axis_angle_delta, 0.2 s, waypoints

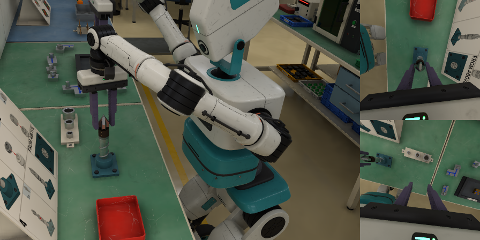R 361 -329 287, 0 0 -100, 0 -100 0, 50. L 420 -53 161, 0 0 -100, 99 13 0, 38. Base. Camera 631 879 747, -38 -77 -51, -92 39 9

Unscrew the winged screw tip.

right position: 0.0 0.0 0.0; rotation: -0.61 0.79 -0.04 0.1
left position: 0.0 0.0 0.0; rotation: 0.00 0.00 -1.00 27.5
base: 0.0 0.0 0.0
